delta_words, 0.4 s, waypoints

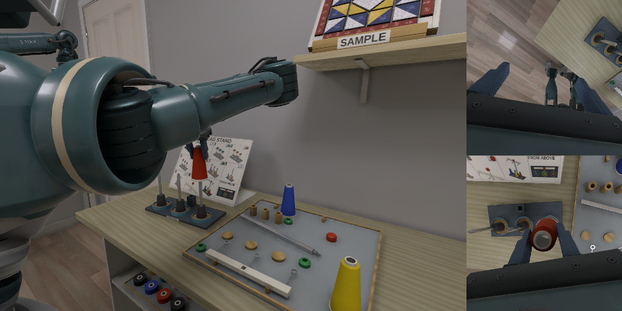R -119 167 757, 12 93 35, 94 1 -35, 40. L -581 -14 850, 0 100 0, 98 0 -20, 110. Base. Camera 1217, 0 22 98, 100 1 0

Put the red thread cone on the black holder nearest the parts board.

R down 76 away 1 close 6 L right 0
